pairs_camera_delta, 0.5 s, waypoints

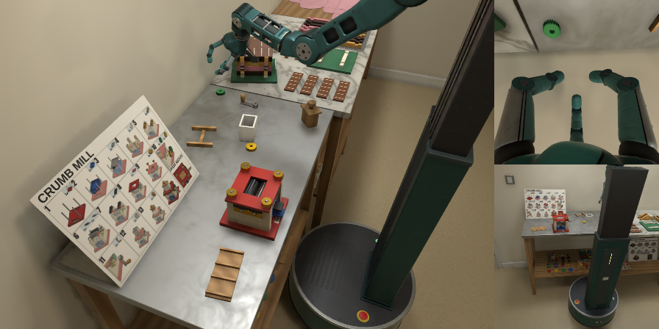R -112 -375 1399, -62 53 58, -59 17 -79, 46, tips 0 -31 152, 27 16 152, -27 15 152. Base. Camera 1700, 0 -72 -69

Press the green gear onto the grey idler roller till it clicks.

position x=-4 y=-23 z=+28 rotation rx=+8.2 ry=-1.5 rz=-1.7 grip=+1 thumb thumb_x=+0 thumb_y=+0 thumb_z=+0 index index_x=+0 index_y=+0 index_z=+0 middle middle_x=+0 middle_y=+0 middle_z=+0 | base forward=+0 left=+0 turn_left=+0.0
